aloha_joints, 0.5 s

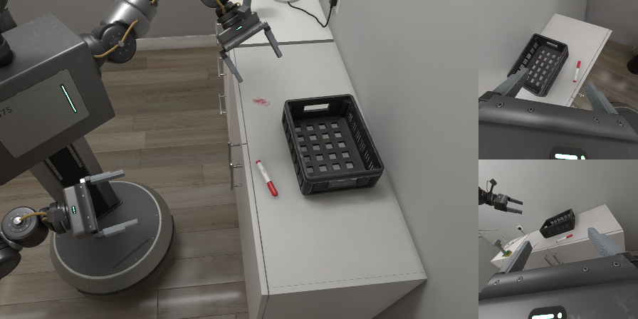R joints 43 25 -36 137 -47 -28 -85, 442 25 1055, 37 93 -7, 89 -38 -25, 110. L joints 29 114 4 136 -68 6 -64, 406 488 1141, 69 5 -72, -27 -90 -33, 110. Torso joints 657. Camera 908 -78 1793, -41 40 -82, 70 72 1
[0.513, 1.986, 0.071, 2.372, -1.184, 0.104, -1.117, 1.00, 0.753, 0.441, -0.633, 2.393, -0.825, -0.487, -1.481, 1.00, 0.657]

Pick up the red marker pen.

[0.770, 1.744, -0.519, 2.407, -0.999, -0.209, -1.238, 0.64, 0.751, 0.444, -0.631, 2.394, -0.824, -0.485, -1.481, 1.00, 0.657]
